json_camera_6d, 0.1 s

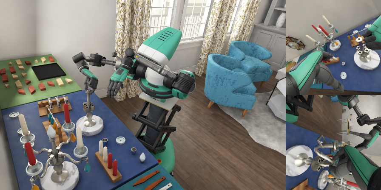R -324 -19 1203, -18 97 -14, 98 16 -9, 3, tips 15 34 124, 16 58 125, 7 45 63, -10 43 55, -22 42 50. L -154 -25 1127, -9 85 53, 55 -40 74, 96, tips 15 12 123, 21 -106 124, 4 -106 125, -13 -107 122, -28 -104 102. Base. Camera 891, 9 -85 -52
{"right": {"position": [-0.324, -0.019, 1.203], "rotation": [0.067, 0.152, 0.986, 0.982, 0.163, -0.091], "gripper": 0.003, "thumb": [0.015, 0.034, 0.124], "index": [0.016, 0.058, 0.125], "middle": [0.007, 0.045, 0.063], "ring": [-0.010, 0.043, 0.055], "little": [-0.022, 0.042, 0.050]}, "left": {"position": [-0.154, -0.025, 1.127], "rotation": [-0.832, -0.353, 0.427, 0.547, -0.399, 0.736], "gripper": 0.096, "thumb": [0.015, 0.012, 0.123], "index": [0.021, -0.106, 0.124], "middle": [0.004, -0.106, 0.125], "ring": [-0.013, -0.107, 0.122], "little": [-0.028, -0.104, 0.102]}, "base": [0.000, 0.000, 0.000]}

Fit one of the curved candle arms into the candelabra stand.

{"right": {"position": [-0.320, 0.000, 1.207], "rotation": [0.063, 0.146, 0.987, 0.983, 0.161, -0.086], "gripper": 0.000, "thumb": [0.019, 0.062, 0.112], "index": [0.021, 0.030, 0.111], "middle": [0.007, 0.045, 0.063], "ring": [-0.010, 0.044, 0.055], "little": [-0.022, 0.042, 0.050]}, "left": {"position": [-0.153, -0.025, 1.127], "rotation": [-0.832, -0.353, 0.428, 0.547, -0.398, 0.736], "gripper": 0.096, "thumb": [0.015, 0.012, 0.123], "index": [0.021, -0.106, 0.124], "middle": [0.004, -0.106, 0.125], "ring": [-0.013, -0.107, 0.122], "little": [-0.028, -0.104, 0.102]}, "base": [0.000, 0.000, 0.000]}
